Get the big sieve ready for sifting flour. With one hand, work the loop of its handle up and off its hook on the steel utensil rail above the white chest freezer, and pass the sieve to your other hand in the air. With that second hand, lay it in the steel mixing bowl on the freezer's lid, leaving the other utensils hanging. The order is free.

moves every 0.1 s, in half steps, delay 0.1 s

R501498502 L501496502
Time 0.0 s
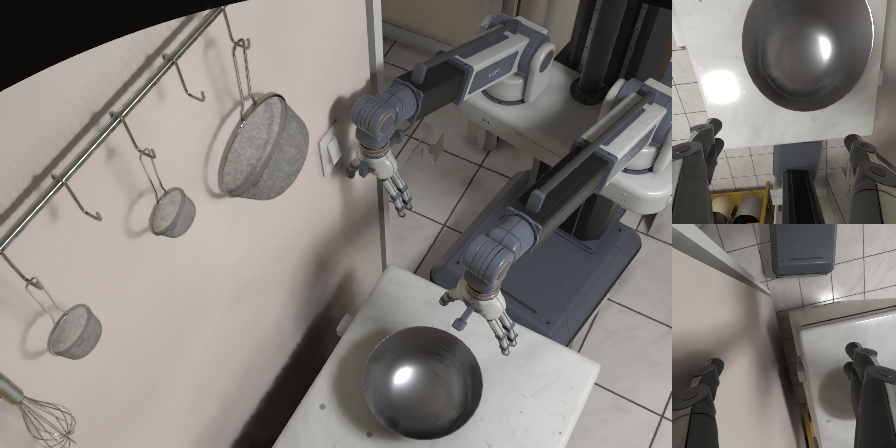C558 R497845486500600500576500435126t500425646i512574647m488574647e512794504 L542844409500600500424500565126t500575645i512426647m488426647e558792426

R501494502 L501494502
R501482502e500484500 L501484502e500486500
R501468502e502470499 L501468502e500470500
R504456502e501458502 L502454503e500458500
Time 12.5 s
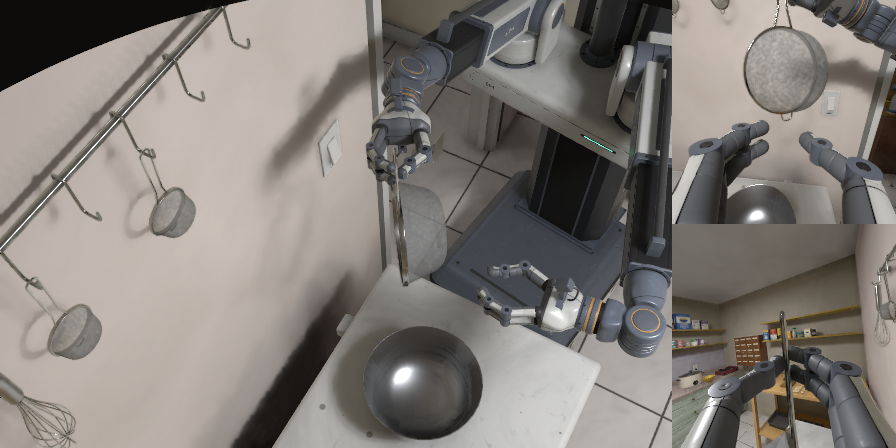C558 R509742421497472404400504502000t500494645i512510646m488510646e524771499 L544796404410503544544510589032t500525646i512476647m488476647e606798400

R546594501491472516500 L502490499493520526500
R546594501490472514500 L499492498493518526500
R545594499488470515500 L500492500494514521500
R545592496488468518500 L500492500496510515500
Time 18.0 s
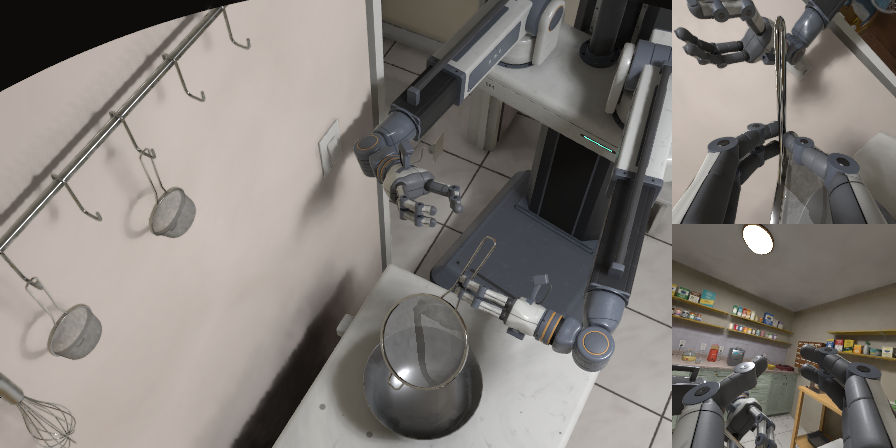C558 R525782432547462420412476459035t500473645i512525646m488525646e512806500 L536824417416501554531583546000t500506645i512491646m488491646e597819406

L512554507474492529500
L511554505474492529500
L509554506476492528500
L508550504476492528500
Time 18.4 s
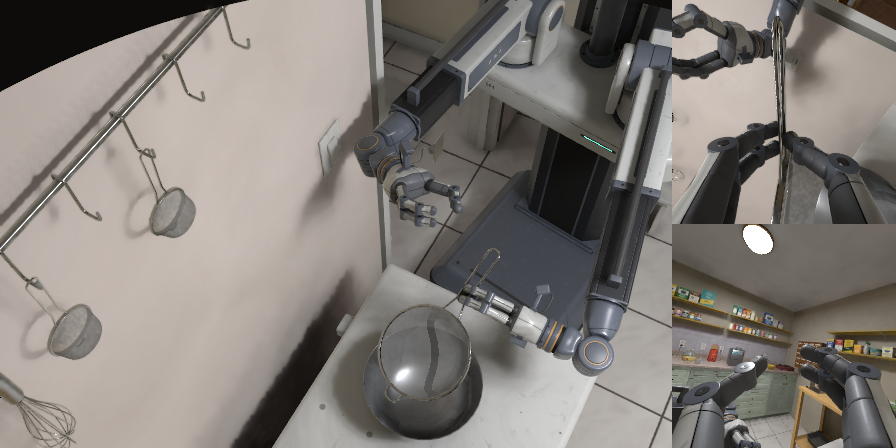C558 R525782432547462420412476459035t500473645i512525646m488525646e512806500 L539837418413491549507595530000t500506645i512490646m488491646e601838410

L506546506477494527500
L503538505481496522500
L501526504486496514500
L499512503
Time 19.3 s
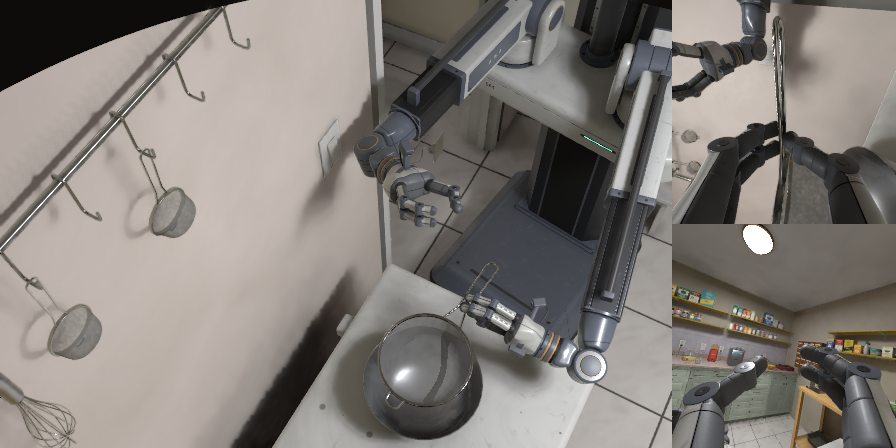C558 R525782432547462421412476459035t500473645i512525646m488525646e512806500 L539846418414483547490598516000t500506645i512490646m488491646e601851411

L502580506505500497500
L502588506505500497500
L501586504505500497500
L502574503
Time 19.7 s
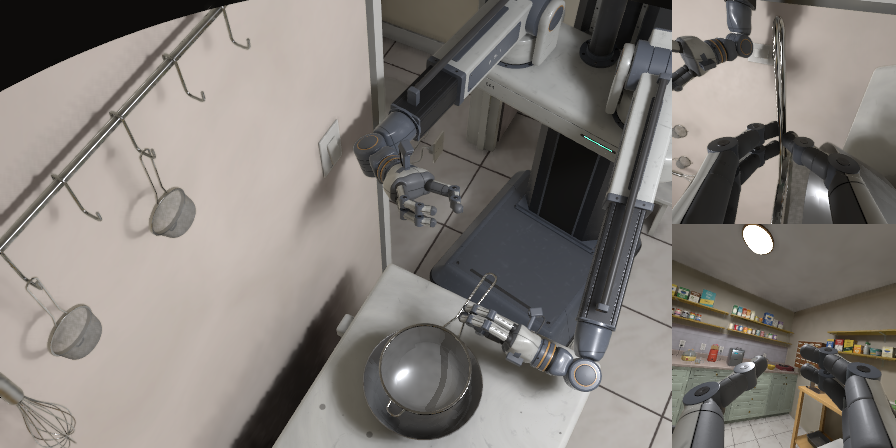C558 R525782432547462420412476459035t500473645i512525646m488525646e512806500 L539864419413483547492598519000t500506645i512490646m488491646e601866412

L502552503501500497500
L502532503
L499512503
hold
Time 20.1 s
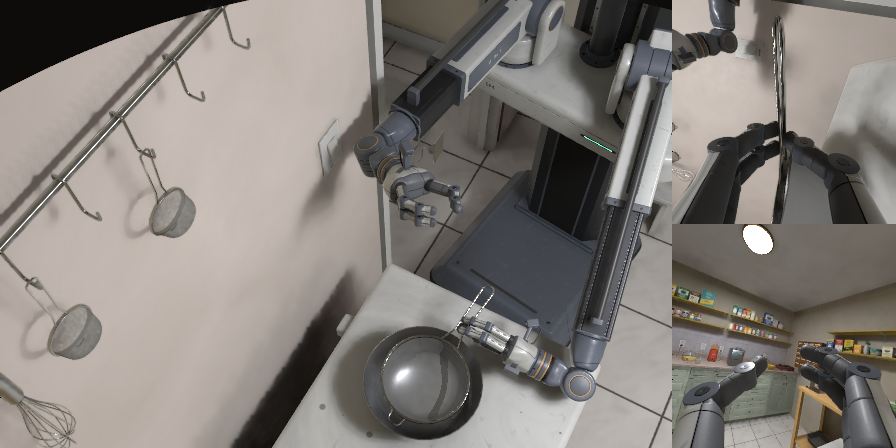C558 R525782432547462420412476459035t500473645i512525646m488525646e512806500 L539874419413484547493598521000t500506645i512490646m488491646e601873411

hold
L501496502
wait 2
L501498502t500487493i500512494m500511495
L501500502t500501500i500501500m500501500
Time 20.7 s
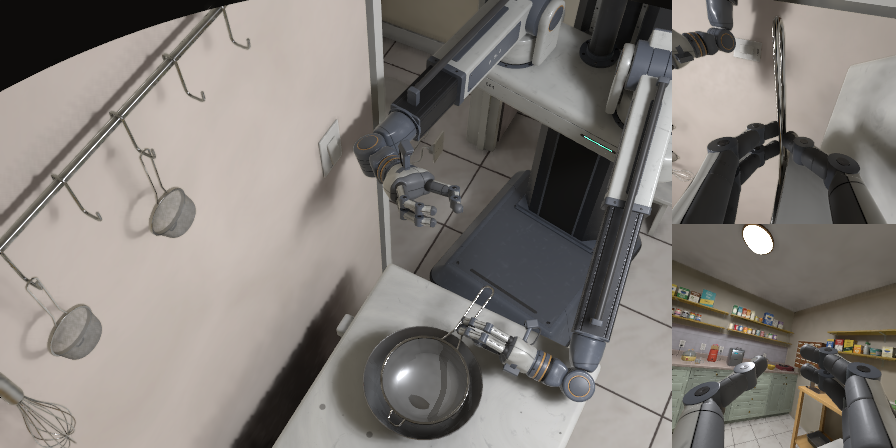C558 R525782432547462421412476459035t500473645i512525646m488525646e512806500 L539874419413484547493598520000t500507645i512490646m488491646e601873411

Lt500501500i500499500m500499500
L501500502t500502500i500497500m500497500
L503500501t500502500i500496500m500496500
L508498497t500509500i500492500m500492500
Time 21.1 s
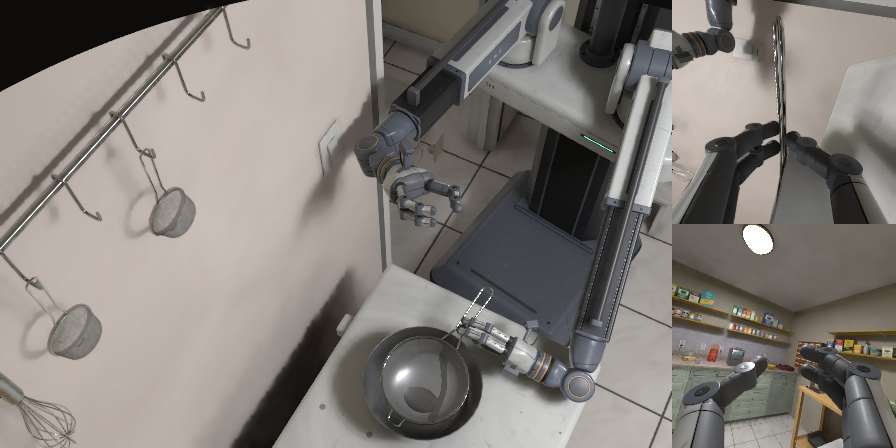C558 R525782432547462421412476459035t500473645i512525646m488525646e512806500 L540875419413484547493598520005t500510645i512487646m488488646e601874411

L526498492t500518500i500485500m500484500
L546498486t500520500i500483500m500483500
L568490484
L580476487
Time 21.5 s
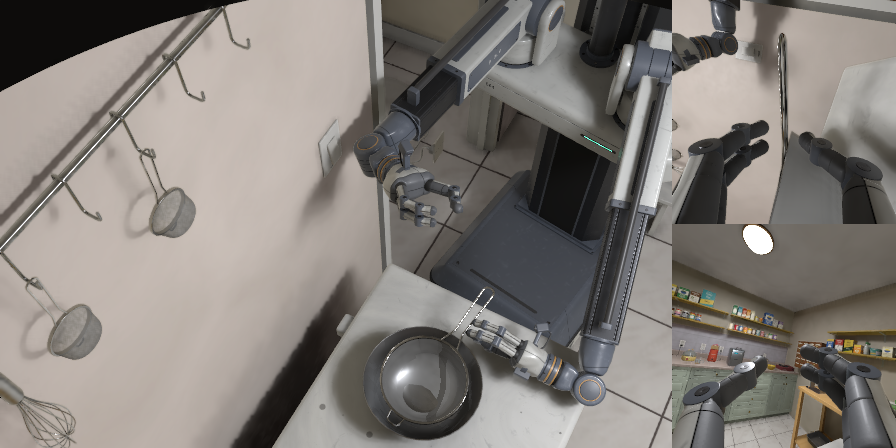C558 R525782431547462421412476459035t500473645i512525646m488525646e512806500 L548875416413484547493598520040t500529645i512471647m488472646e609873409

L580452497
L567432506
L545430511
L525442509500502500500
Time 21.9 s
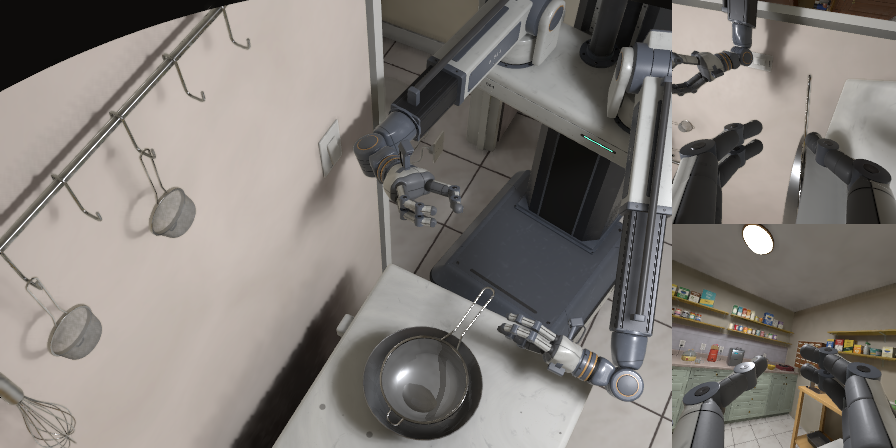C558 R525782432547462421412476459035t500473645i512525646m488525646e512806500 L562863416413485546494598520045t500532645i512469647m488469646e621863410

L511466505
L504486502
L501496502500500500500
hold
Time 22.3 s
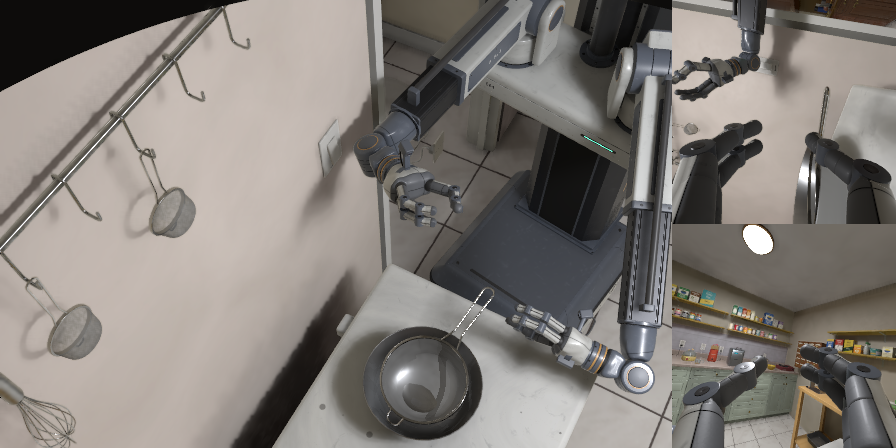C558 R525782431547462421412476459035t500473645i512525646m488525646e512806499 L563859416413485547494598520045t500532645i512469647m488469646e622859411

hold
hold
hold
hold
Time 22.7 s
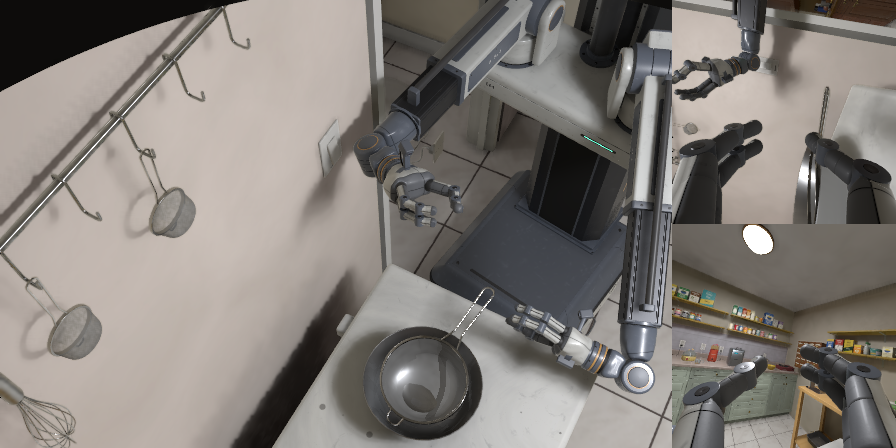C558 R525782431547462421412476459035t500473645i512525646m488525646e512806500 L563859416413485547494598520045t500532645i512469647m488469646e622859411

hold
hold
hold
hold
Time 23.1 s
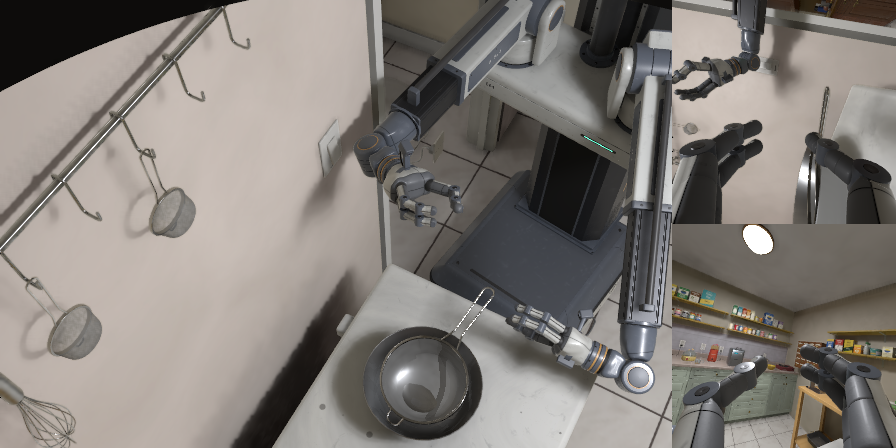C558 R525782432547462421412476459035t500473645i512525646m488525646e512806499 L563859416413485547494598520045t500532645i512469647m488469646e622859411

done
